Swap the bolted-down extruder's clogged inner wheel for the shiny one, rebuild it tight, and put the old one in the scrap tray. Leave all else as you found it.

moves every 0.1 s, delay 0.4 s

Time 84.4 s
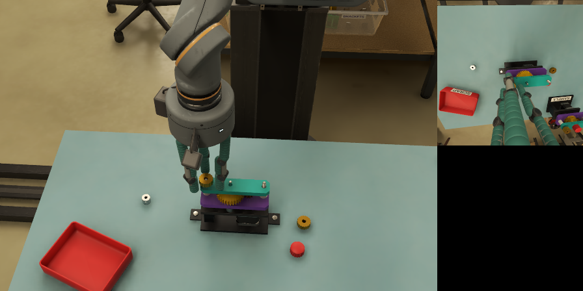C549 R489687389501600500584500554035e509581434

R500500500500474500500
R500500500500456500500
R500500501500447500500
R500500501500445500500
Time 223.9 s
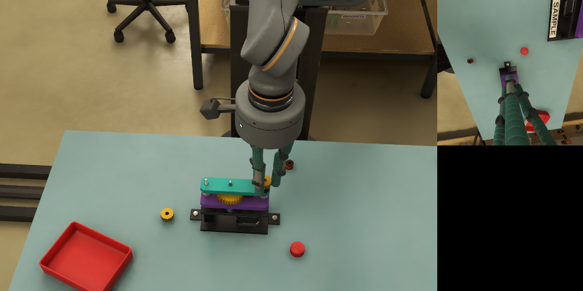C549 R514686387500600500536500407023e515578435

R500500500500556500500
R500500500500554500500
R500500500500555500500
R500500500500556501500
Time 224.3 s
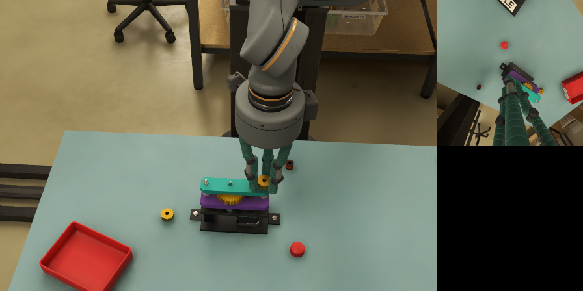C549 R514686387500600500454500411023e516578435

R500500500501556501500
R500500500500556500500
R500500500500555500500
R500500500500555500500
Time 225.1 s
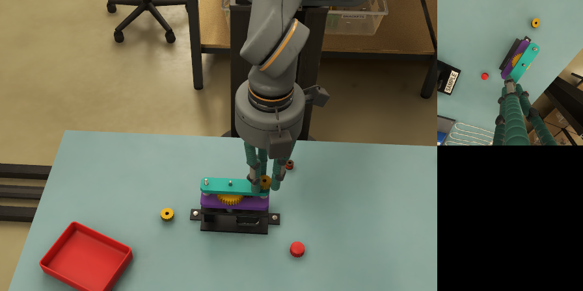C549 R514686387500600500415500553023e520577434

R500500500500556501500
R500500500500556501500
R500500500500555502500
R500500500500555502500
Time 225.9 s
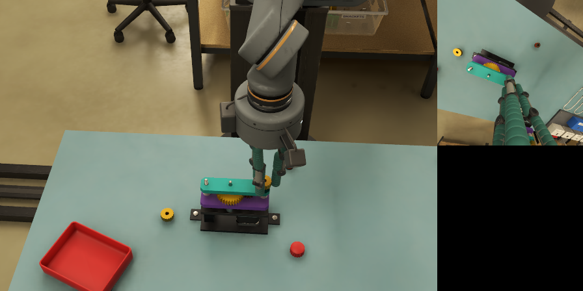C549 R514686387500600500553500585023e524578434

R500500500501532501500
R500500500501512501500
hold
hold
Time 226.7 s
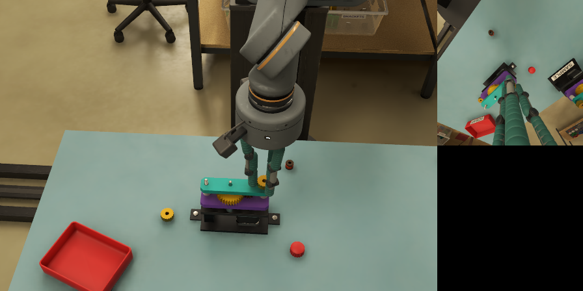C549 R514686387500600500599500487023e527580434

R501500500500447500500
R500500500500446500500
R499500500500445500500
R499500500500444499500
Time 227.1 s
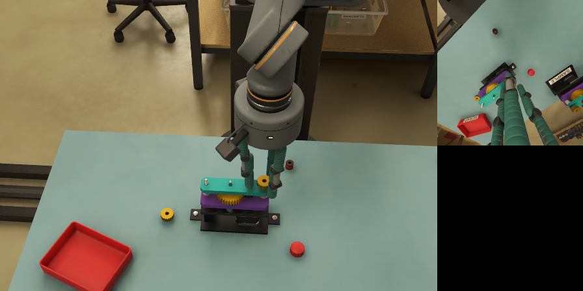C549 R514686387500600500599500515036e526579434

R500500500500445499500
R500500500500446499500
R501500500500445500500
R500500500500445500500
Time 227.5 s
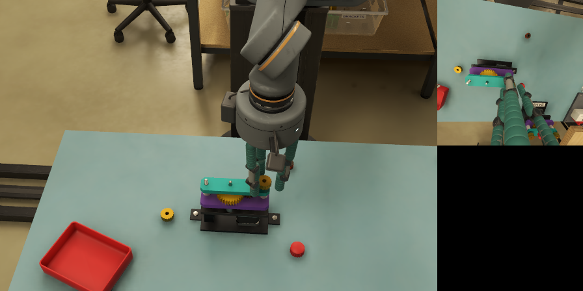C549 R514686387500600500556500583036e524578434

R500500500500445499500
R499500500500445499500
R500500500500445499500
R500500500500445500500
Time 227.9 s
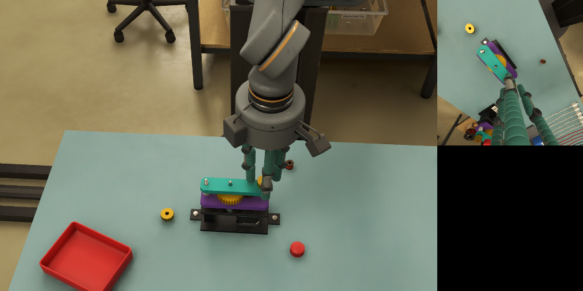C549 R514686387499600500477500597036e522578434

R500500500500445500500
R500500500500446499500
R500500500500445499500
R500500500500445500500
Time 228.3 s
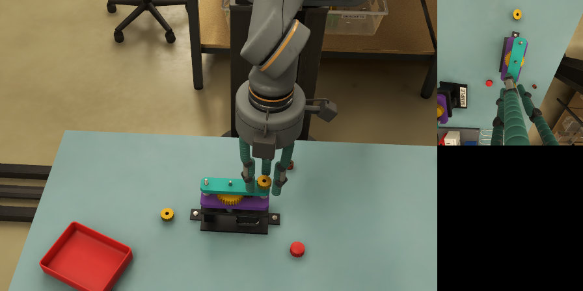C549 R514686387500600500418500557036e520577434

R500500500500445500500
R500500500501445500500
R500500500501445499500
R500500500500445499500
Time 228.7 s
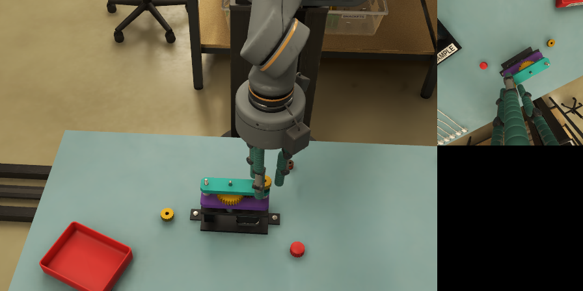C549 R514686387500600499405500468036e518577434

R500500500500445499500
R500500500500448500500
R500500500500467500500
hold
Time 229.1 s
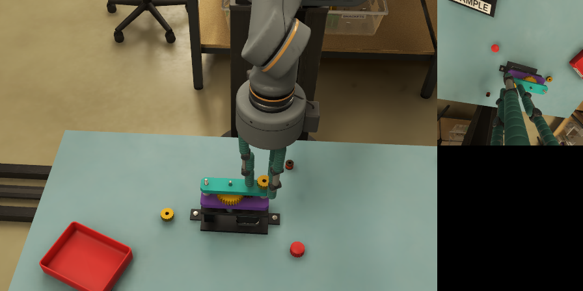C549 R514686387500600500459500409036e516578435

hold
hold
R500500500500506500485
R500500500500515500500
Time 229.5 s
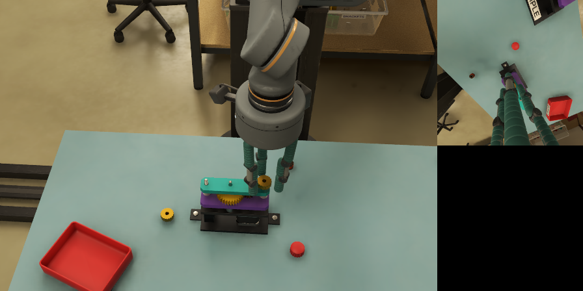C549 R514686387500600500518500402036e515578435

R500500500500532500500
R500500500500547500500
R500500500500554501500
R500500500500556501500
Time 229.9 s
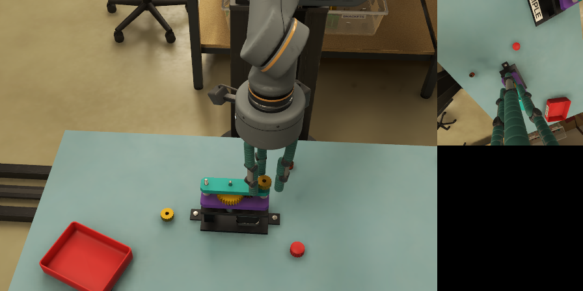C549 R514686387500600500512500401032e515578435

R500500500500555500495
R500500500500555500500
R500500500500556500500
R500500500500555500500
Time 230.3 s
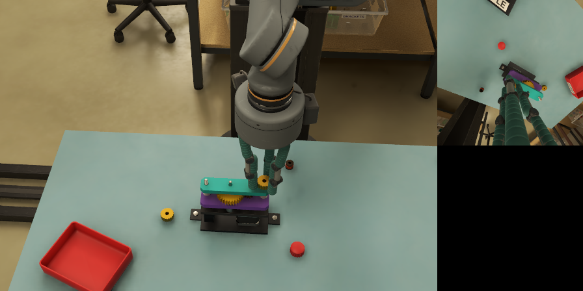C549 R514686387500600500445500416024e517578435

R500500500500556501500
R500500500500555501500
R500500500500556501500
R500500500500555500500
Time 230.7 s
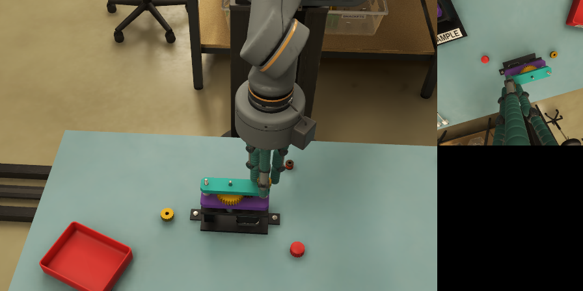C549 R514686387500600500401500484024e518578434

R500500500500555500500
R500500500500555501500
R500500500500556501500
R500500500500555501500
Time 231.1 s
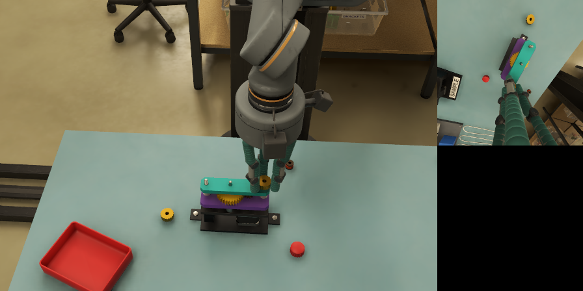C549 R514686387500600500422500563024e520578434

R500500500500555501500
R500500500500556501500
R500499500500555501500
R501499500500556500500
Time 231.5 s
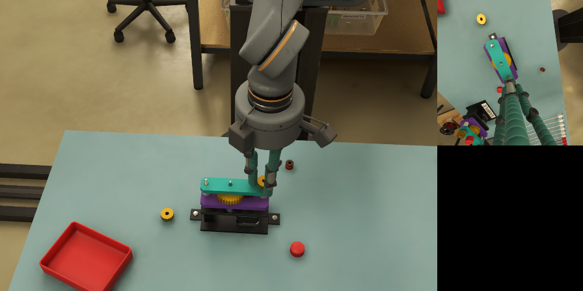C549 R514686387500600500494500600024e522578434

R501499500501555500500
R501499500501555501500
R501499500500556501500
R501499500500552500500
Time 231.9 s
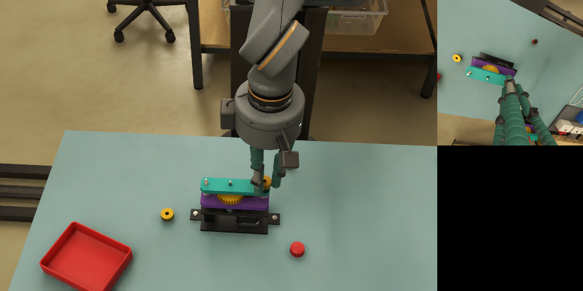C549 R514686387500600500570500571024e525579434

R500499500500533500500
hold
R501499500500502500500
hold
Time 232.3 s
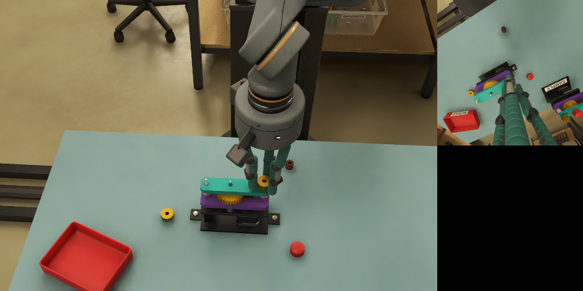C549 R514686387500600500600500496024e527580434

hold
R501499500500494500511
R501499500500486500500
R500500500500469500500
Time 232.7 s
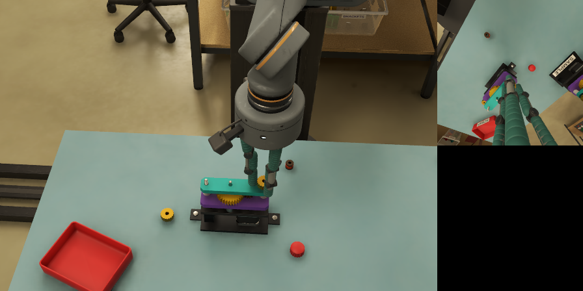C549 R514686387500600500597500477024e527580434

R499501500500453500500
R499500500500446499500
R500500500500445499500
R500500500500445500500
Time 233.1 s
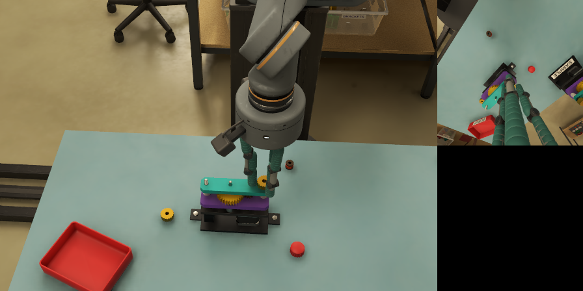C549 R514686387500600500600500492034e527580434

R500500500500445500500
R500500500500445499500
R499500500500445499500
R499500500500445500500
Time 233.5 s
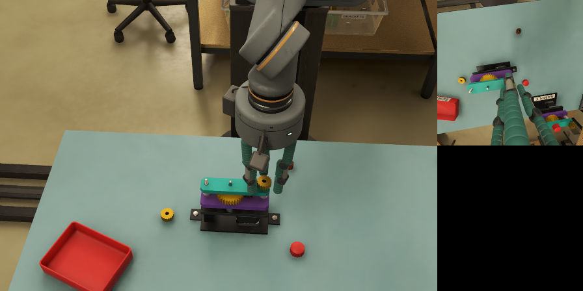C549 R514686387500600500574500567035e525579434

R500500500500445500500
R501500500500444499500
R500500500500444499500
R499500500500445499500
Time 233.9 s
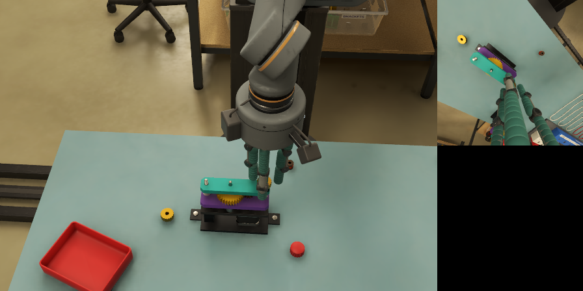C549 R513686387500600500501500600035e523578434

R500500500500445500500
R500500500500445500500
R500500500500444499500
R500500500501445499500
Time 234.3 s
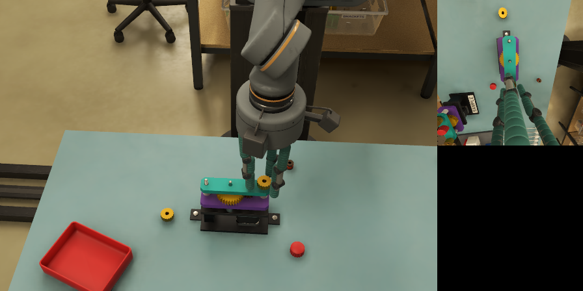C549 R514686387500600500426500567035e521577434

R500500500500445500500
R500500500500445500500
R500500501500445499500
R500500500500444499500
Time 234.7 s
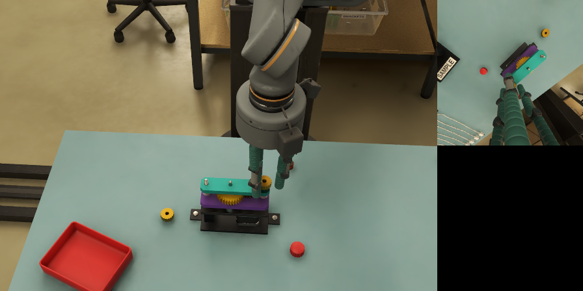C549 R514686387500600499400500501035e519577434

R500500500500444500500
R500500500500445500500
R500500500500448500500
R500500500500467500500
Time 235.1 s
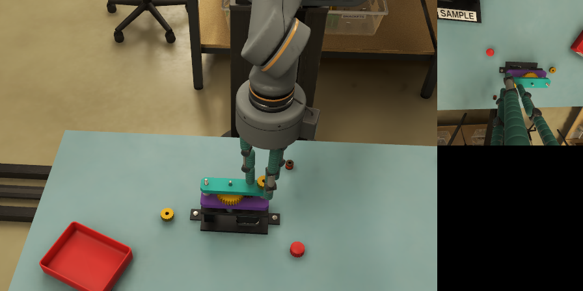C549 R514686387500600500440500420035e516578435

hold
hold
hold
R500500500500506500485
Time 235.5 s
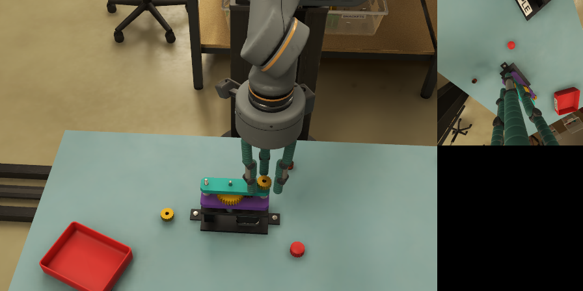C549 R514686387500600500513500401035e515578435

R500500500500515500500
R500500500500531500500
R500500500500547500500
R500500500500555500500
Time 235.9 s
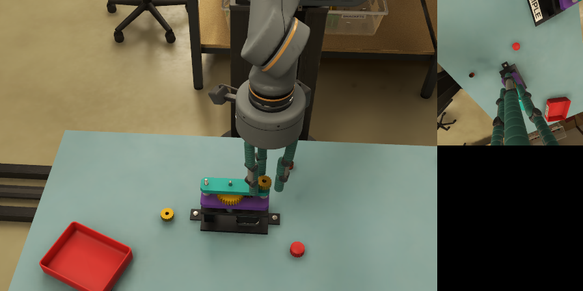C549 R514686387500600500516500401035e515578435

R500500500500555500500
R500500500500556500495
R500500500500555500500
R500500500500556500500
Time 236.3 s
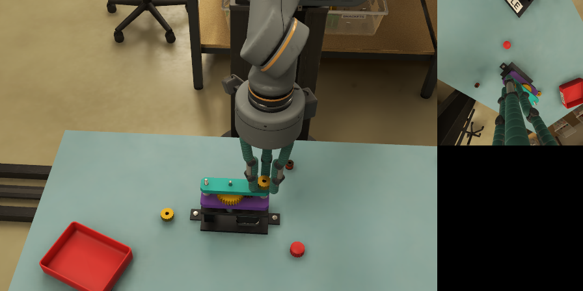C549 R514686387500600500463500407024e516578435

R500499500500555500500
R500499500500556500500
R500499500500555500500
R501499500500556500500
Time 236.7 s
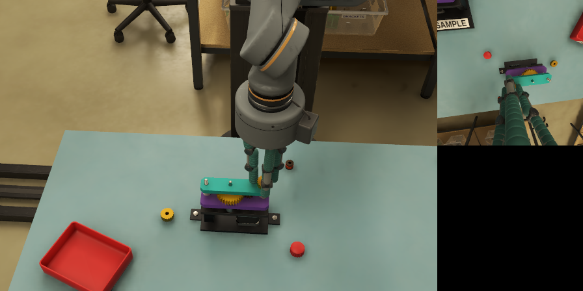C549 R514686387500600500406500465024e518577434

R501499500501556500500
R501499500501556500500
R500499500500555501500
R500499500500555501500
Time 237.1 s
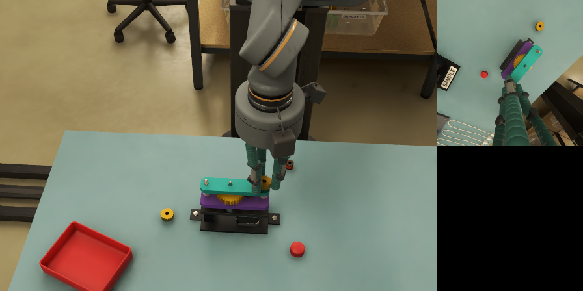C549 R514686387500600500411500546024e520577434

R500499500500555501500
R501499500500555501500
R501499500500555501500
R501499500500556501500
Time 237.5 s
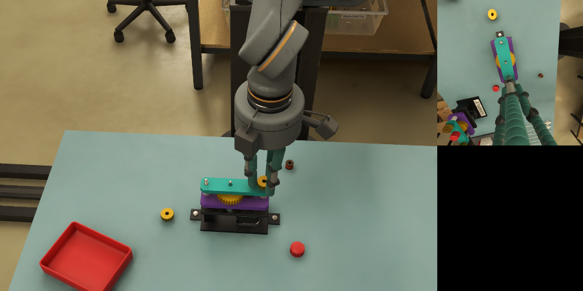C549 R514686387500600500475500597024e522578434

R500499500500556501500
R500499500500555500500
R500499500500556500500
R500499500500556501500
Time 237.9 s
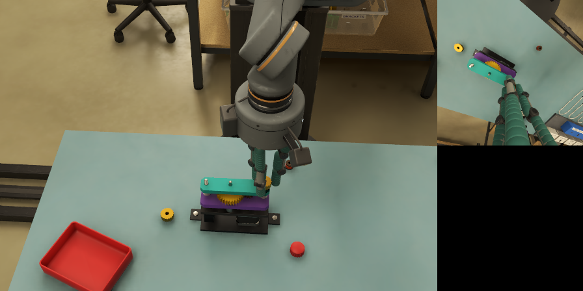C549 R514686387500600500555500583024e524579434

R501499500500552501500
R501499500500532500500
hold
R500499500500502500500
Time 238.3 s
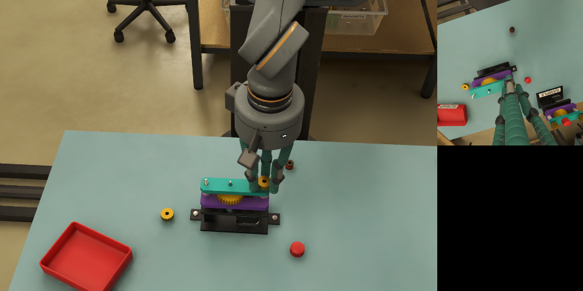C549 R514687387500600500599500515024e526580434

hold
hold
hold
hold
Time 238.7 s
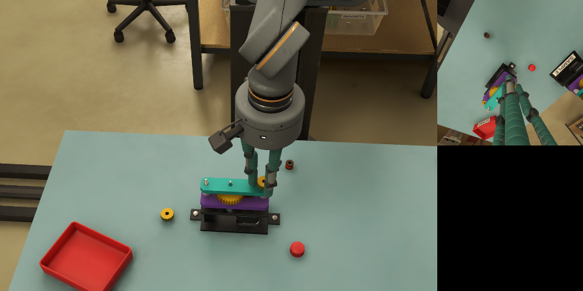C549 R514687387500600500597500476024e527580434

hold
R500498500
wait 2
R500498500500494500511
R500498500500485500500
R500499500500468500500
R500501501501453500500
R500501500501447499500
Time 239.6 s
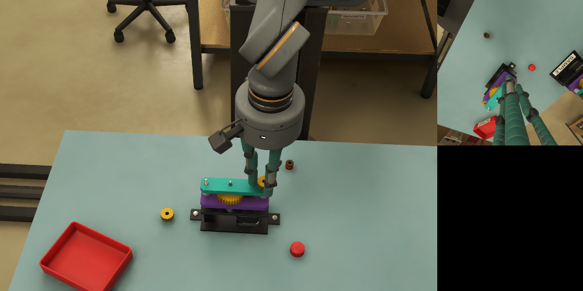C549 R514686387500600500598500479025e527580434

R500500500500444499500
R500500500500445499500
R500500500500444500500
R500500500500445500500
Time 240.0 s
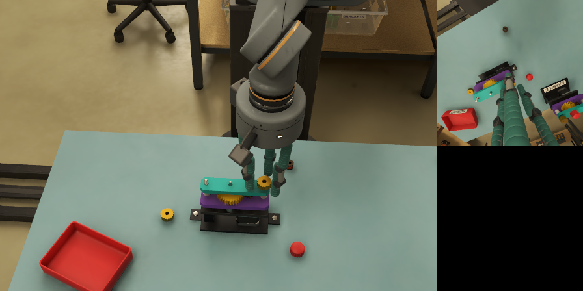C549 R514686387500600501592500540035e526579434

R500500500500445499500
R500500500500444499500
R500500500500445499500
R500500500500444499500
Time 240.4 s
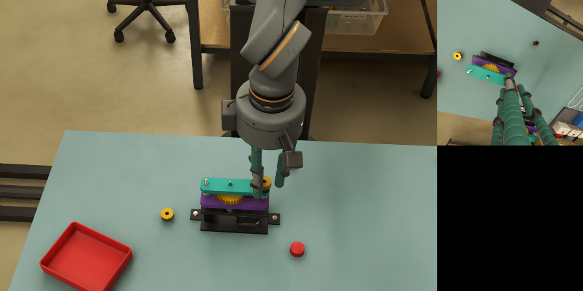C549 R514686387499600500532500595035e524578434

R500500500500445499500
R500500500500445500500
R500500500500444500500
R500500500500444499500
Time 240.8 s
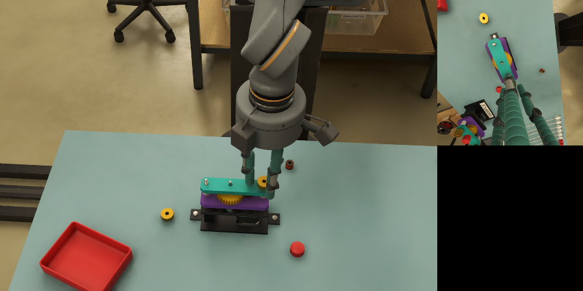C549 R514686387500600500450500587035e522578434

R500500500500445499500
R500500500500445499500
R500500500500444500500
R500500500500444500500
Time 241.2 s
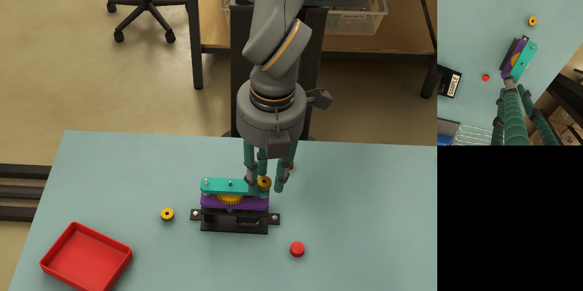C549 R514686387499600500405499532035e520577434

R500501500500444500500
R500501500501445499500
R500500500501445499500
R500500500500445500500
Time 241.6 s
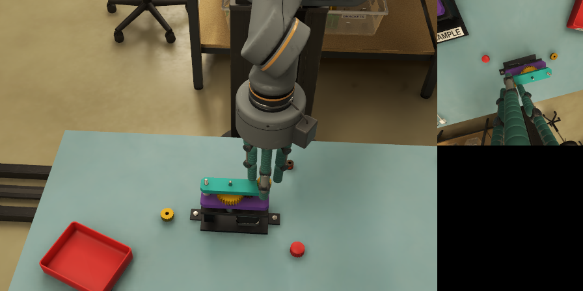C549 R514686387500600499419499442035e518577435

R500500500500448500500
R500500500500467500500
R500500500500489500500
hold
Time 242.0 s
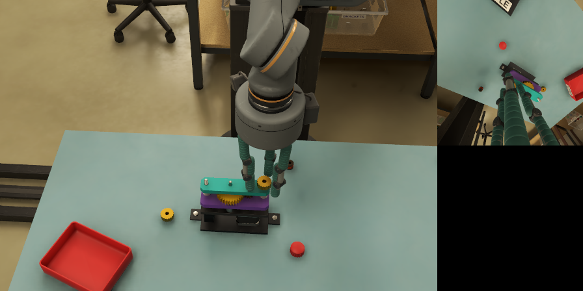C549 R514686387500600500487500401035e516578435

hold
hold
hold
R499501500
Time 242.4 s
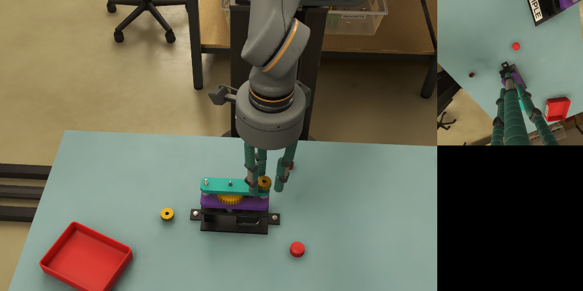C549 R514686387500600500517500401035e515578435

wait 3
R500500500500506500485
R501500500500515500500
R501500500500531500500
R500500500500546500500
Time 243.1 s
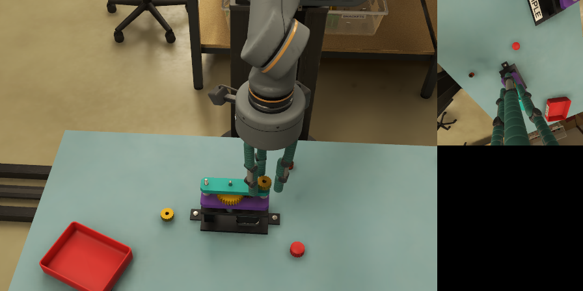C549 R514687387500600500517500401035e515578435

R500500500500555500500
R500500500500556500500
R500500500500555500495
R500500500500555501500
